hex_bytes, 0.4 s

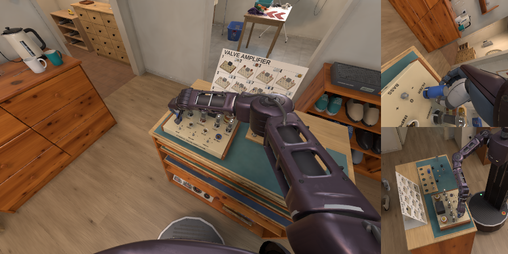R -59 505 482, 20 94 28, -80 0 60, 20, tips 12 23 104, 21 55 105, 5 55 105, -9 36 47, -18 35 43. Base. Head 5 52. Camera 616, 0 79 62, 100 0 0

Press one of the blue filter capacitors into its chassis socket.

8117F2840800800800F18800800800800800800800800800800800800800800800800800800800800
